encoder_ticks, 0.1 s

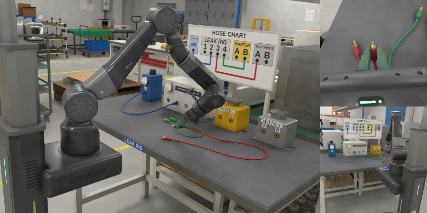R joints 21 51 77 34 83 36, 497 -89 64, -19 67 -71, 95 32 4, 13. Torso joints 449. Base. Camera -491 -1040 549, 65 71 -28, 75 -66 5
2284,2633,2926,2440,2993,2452,13,449,0,0,2048

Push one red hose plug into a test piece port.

2325,2598,2939,2480,2917,2531,0,449,0,0,2048
